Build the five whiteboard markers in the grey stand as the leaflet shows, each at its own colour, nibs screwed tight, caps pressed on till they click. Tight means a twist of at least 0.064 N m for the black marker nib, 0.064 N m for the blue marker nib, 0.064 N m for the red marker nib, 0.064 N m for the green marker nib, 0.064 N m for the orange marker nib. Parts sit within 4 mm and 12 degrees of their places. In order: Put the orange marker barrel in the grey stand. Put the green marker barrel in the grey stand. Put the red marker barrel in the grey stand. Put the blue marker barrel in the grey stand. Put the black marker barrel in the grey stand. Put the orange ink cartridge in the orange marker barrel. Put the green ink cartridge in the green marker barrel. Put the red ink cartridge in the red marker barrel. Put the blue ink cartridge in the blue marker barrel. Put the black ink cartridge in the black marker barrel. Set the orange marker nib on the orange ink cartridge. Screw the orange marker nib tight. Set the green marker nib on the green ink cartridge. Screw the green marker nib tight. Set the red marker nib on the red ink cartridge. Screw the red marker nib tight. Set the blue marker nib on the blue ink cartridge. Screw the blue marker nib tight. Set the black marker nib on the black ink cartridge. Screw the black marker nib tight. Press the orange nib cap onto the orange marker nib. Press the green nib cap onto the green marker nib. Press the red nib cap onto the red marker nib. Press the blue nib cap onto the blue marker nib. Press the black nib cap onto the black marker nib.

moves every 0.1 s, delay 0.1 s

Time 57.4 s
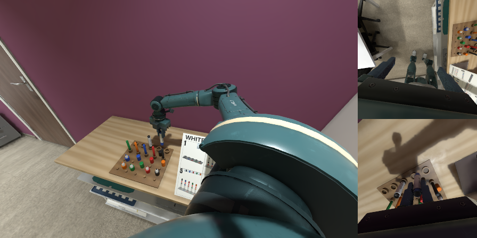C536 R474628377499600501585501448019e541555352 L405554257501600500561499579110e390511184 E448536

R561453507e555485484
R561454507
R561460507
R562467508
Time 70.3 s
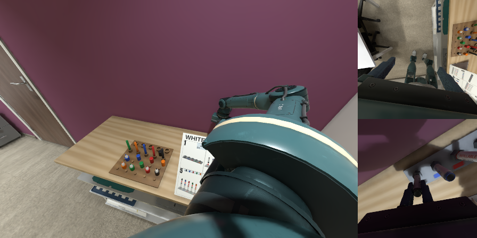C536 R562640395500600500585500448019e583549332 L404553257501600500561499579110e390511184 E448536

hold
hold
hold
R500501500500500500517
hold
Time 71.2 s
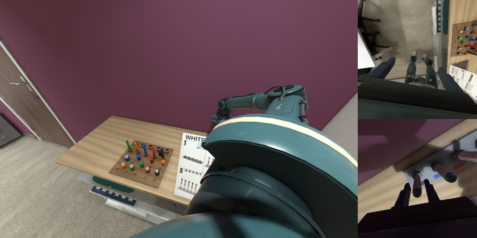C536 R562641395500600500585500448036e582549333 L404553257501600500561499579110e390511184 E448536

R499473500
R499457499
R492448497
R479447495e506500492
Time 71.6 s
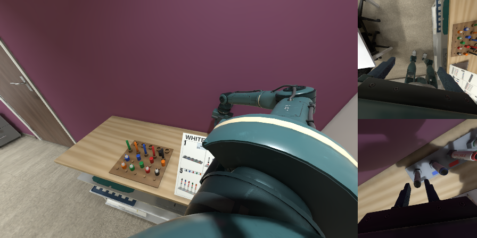C536 R562630395500600500585500448036e586548329 L404553257501600500561499579110e390511184 E448536

R463458492e500503500
R449475490
R440492488499500500497
R437503487
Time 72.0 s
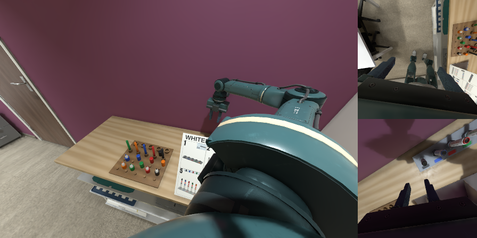C536 R547612392500600501585500447036e587548328 L404554257501600500561499579110e390511184 E448536

R438508487
R439509487
R438509487
R438509488
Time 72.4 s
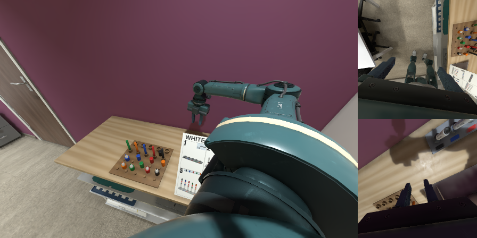C536 R520614387500600500585500447033e576548338 L404554257501600500561499579110e390511184 E448536

R438509487
R438508487e458500522
R439508487
R439508488
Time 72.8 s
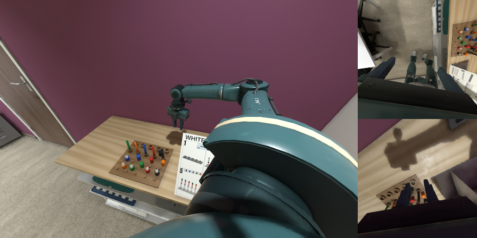C536 R493619381500600500585500447033e559549348 L404554257501600500561499579110e390511184 E448536

R439509487500500500497
R438508488
R438509488e443504505
R439510487e443504500 Le501499499
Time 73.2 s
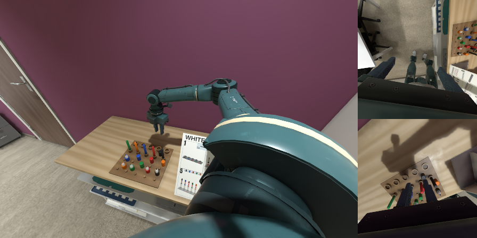C536 R470622376501600500585499447030e537551353 L404554257501600500561499579110e390511184 E448536

R441510487e444507495
R444513488e446510490
R457516491e457511489
R476517495
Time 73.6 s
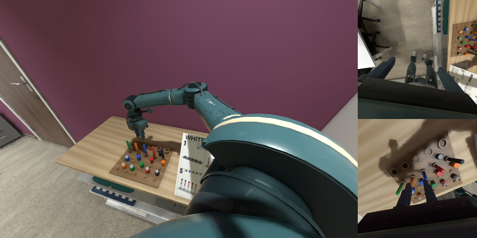C536 R441627370501600500585499447030e511554352 L404554257501600500561499579110e390511184 E448536

R492513499
R499507501
hold
hold
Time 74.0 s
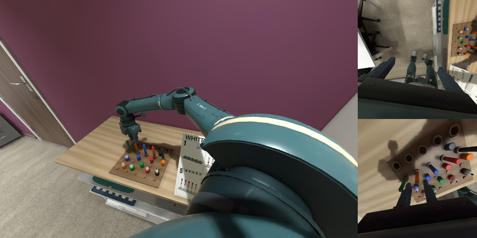C536 R434633368500600500585500447030e504557349 L404554257501600500561499579110e390511184 E448536

hold
hold
R500506500
R500511500
R500514500
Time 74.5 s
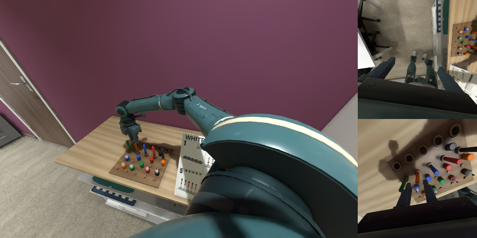C536 R434633368500600500585500447030e504557349 L404554257501600500561499579110e390511184 E448536

R501513500
R500508500
hold
R500500500
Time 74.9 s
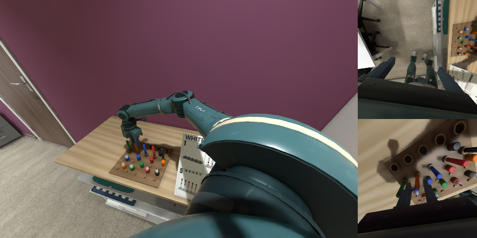C536 R435638368500600500585500447030e503560348 L404554257501600500561499579110e390511184 E448536

R501500500500500500479
hold
hold
hold
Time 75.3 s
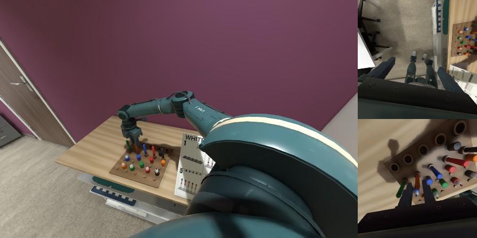C536 R435639368500600500585500447025e503560348 L404554257501600500561499579110e390511184 E448536

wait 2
R500500500500500500497
R500500500500500500497
R500500500500500500497
R500500500500500500497
R500500500500500500497
R500500500500500500497
R500500500500500500497
R500500500500500500497
R500500500500500500497
R500500500500500500497
R500499500500500500496
R500492500
R502483501
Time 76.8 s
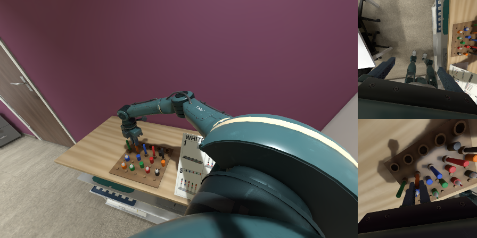C536 R435638368500600500585500447011e503560348 L404554257501600500561499579110e390511184 E448536

R515476504
R531473508
R546478513e548484511
R555486515e554487508
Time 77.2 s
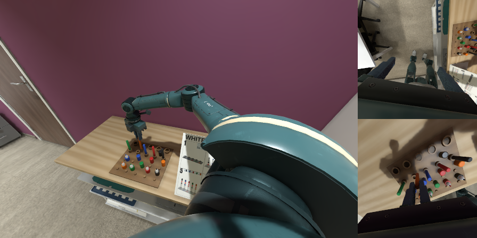C536 R444628371500600501585501447011e512555352 L404554257501600500561499579110e390511184 E448536

R559491516e554491504
R560492516e555493499
R560491515
R560492514
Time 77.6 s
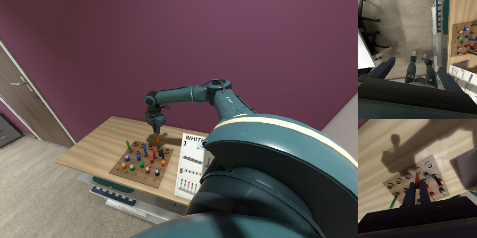C536 R469624378500600500585500447011e536551353 L404554257501600500561499579110e390511184 E448536

R560492512
R561492510
R562492507
R561492505
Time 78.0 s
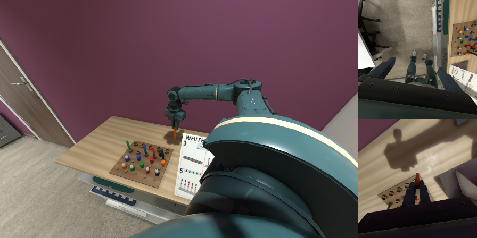C536 R496620383500600500585500447011e558549348 L404554257501600500561499579110e390511184 E448536

R561492504
R562492502
R562492500e538500470
R561492498e535503468 Le500502500
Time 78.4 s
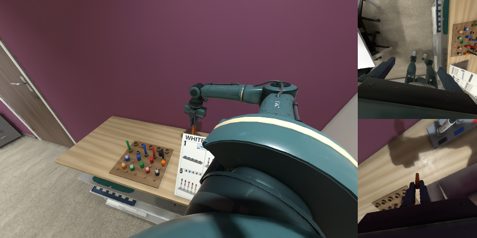C536 R523616384500600500585500447011e577548337 L404554257501600500561499579110e390511184 E448536

R561492497
R561492496
R562493495
R562492494e520502469
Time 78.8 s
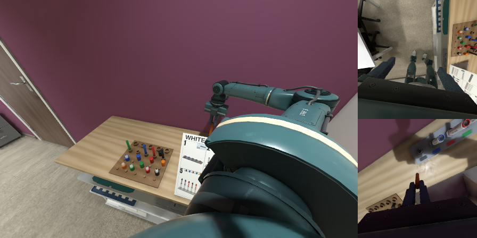C536 R549612383500600500585500447011e591548323 L404554257501600500561499579110e390511184 E448536

R561492495
R561492495500500500500
R561492495
R561492495
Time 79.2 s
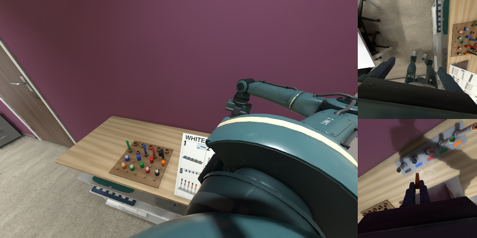C536 R573609381500600500585500447011e599548310 L404554257501600500561499579110e390511184 E448536

R562492495e506500485
R562492495e505500489
R561492495e502500494
R561493495
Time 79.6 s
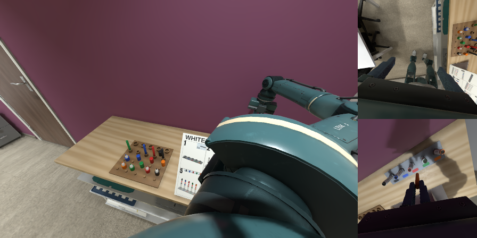C536 R600606379499600500585500447011e602548304 L404554257501600500561499579110e390511184 E448536

R559497495
R552501496
R534507498
R516511500
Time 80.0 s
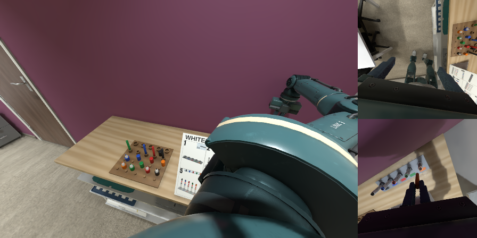C536 R627604376499600499585500447011e601547306 L404554257501600500561499579110e390511184 E448536

R505509501
R500504501
hold
hold
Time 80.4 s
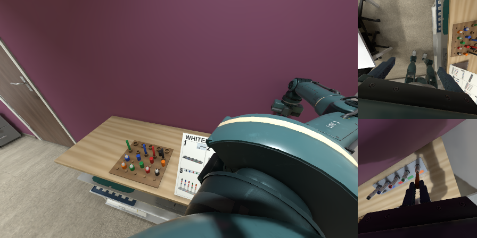C536 R629607377500600499585500447011e600549307 L404554257501600500561499579110e390511184 E448536

hold
R501504501
R501508502
R501510502
R500511501
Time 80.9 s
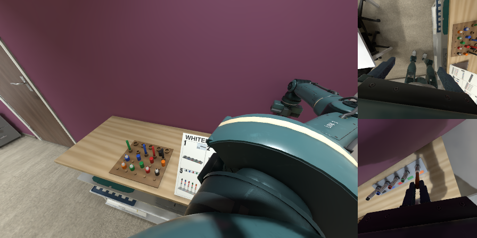C536 R629609377500600499585500447011e600550308 L404554257501600500561499579110e390511184 E448536

R500515500501500500500
R500521499
R500527499
R500531500
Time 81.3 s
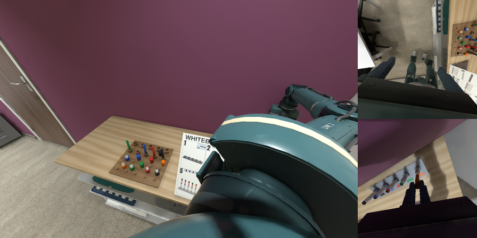C536 R629616377500600500585500447011e600552308 L404554257501600500561499579110e390511184 E448536

R500530500
R500525500
R501517500
R500511500
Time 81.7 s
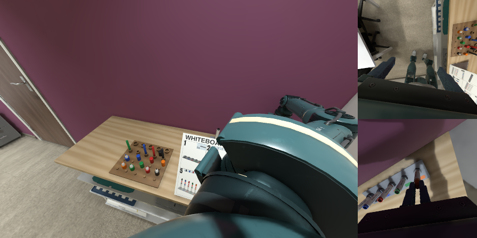C536 R629628377500600500585500447011e598558310 L404554257501600500561499579110e390511184 E448536

hold
hold
hold
R501502500499500500517
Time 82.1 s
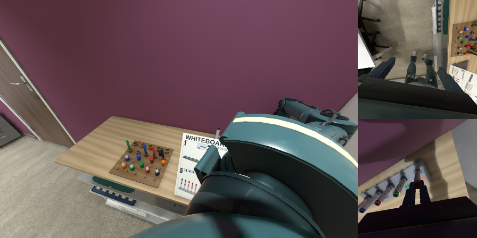C536 R630631377500600501585500447011e598559311 L404554257501600500561499579110e390511184 E448536

hold
hold
R500500499
R500498499
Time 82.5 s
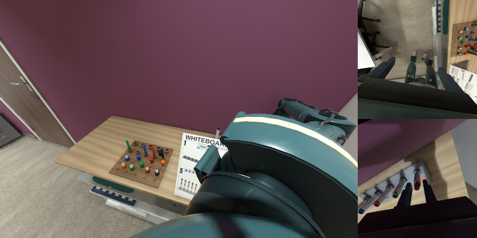C536 R630631377500600500585500447028e597559311 L404554257501600500561499579110e390511184 E448536

R500491500
R498483500
R488470501
R476462502
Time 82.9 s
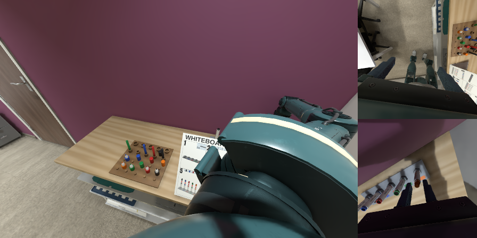C536 R629628377500600500585500447028e598558310 L404554257501600500561499579110e390511184 E448536

R459469504
R445482505
R438494505
R437501505500500501500
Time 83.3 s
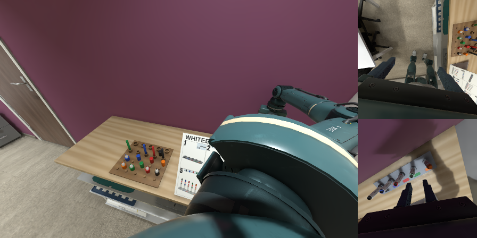C536 R613615378501600500585499447028e601551304 L404554257501600500561499579110e390511184 E448536

R437504505
R436505505
R436504505e492502518
R437504506e490504520
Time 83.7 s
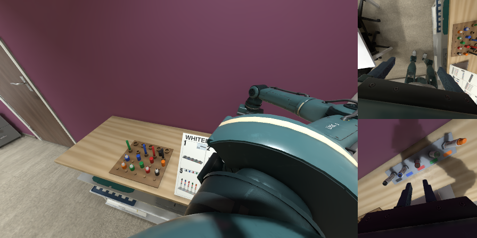C536 R589616380501600500585500447028e600550307 L404554257501600500561499579110e390511184 E448536

R438504506
R437504505
R437504505
R438504505
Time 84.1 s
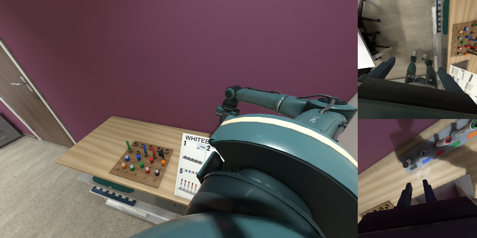C536 R558618382500600500585500447028e595551317 L404554257501600500561499579110e390511184 E448536

R438504505
R438504504
R437503502
R437503501
